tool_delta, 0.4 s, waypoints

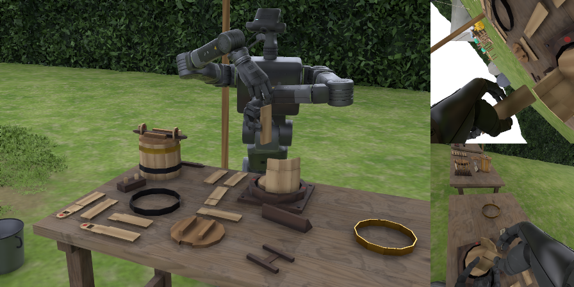R 165 276 1351, 27 93 25, 43 11 -89, 21, tips 15 29 124, 24 64 125, 6 65 125, -10 40 66, -22 39 59. L 175 376 1384, 45 17 -88, 89 -17 42, 38, tips 15 -20 124, 24 -73 125, 7 -73 125, -10 -42 56, -22 -42 51. Base. Camera 638, 0 31 95, 100 0 0

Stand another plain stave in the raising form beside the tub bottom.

R499499500500500500501t500500500i500500500m500500500r500500499l500500500 L500499499500500500485t501490498i499506499m500505499r500500500l500500500 B501528479
